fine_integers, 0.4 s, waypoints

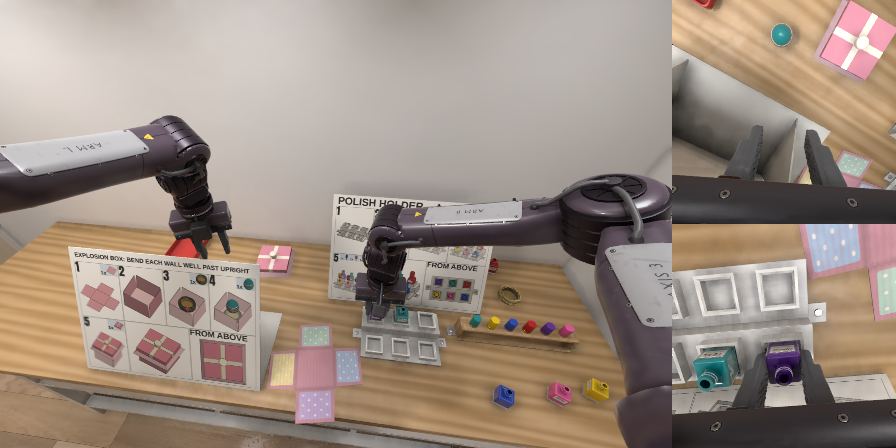R 485 -165 66, 0 0 -100, 26 97 0, 29. L 610 206 214, 0 0 -100, 17 -99 0, 40. Base. Camera 140 -12 697, 73 -11 -68, -14 -99 0
48531,-16490,6645,-4127,-31126,38,2898,60990,20588,21371,31293,2701,19,4008,0,0,0

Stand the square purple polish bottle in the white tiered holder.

48535,-16477,6572,-4129,-31138,32,3998,60968,20574,21386,31301,2702,31,4008,1,6,3
